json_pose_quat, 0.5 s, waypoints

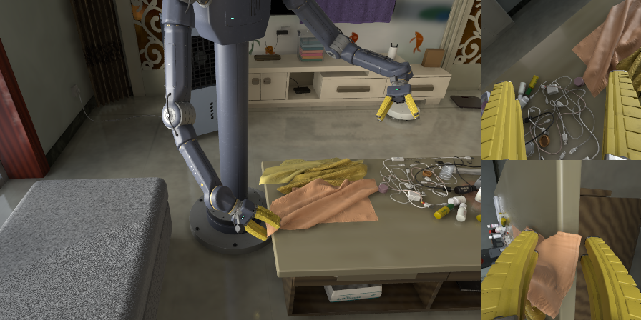R 577 -219 516, 61 59 -53, -38 -37 -85, 61. L 595 413 796, 53 -67 -51, -85 -44 -30, 110. Camera 1270 -849 1455, -68 48 -56, 58 82 -1
{"right": {"position": [0.577, -0.219, 0.516], "rotation": [0.447, -0.806, 0.340, -0.188], "gripper": 0.061}, "left": {"position": [0.595, 0.413, 0.796], "rotation": [0.134, 0.705, -0.510, 0.475], "gripper": 0.110}}

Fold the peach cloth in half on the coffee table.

{"right": {"position": [0.577, -0.219, 0.517], "gripper": 0.016}}
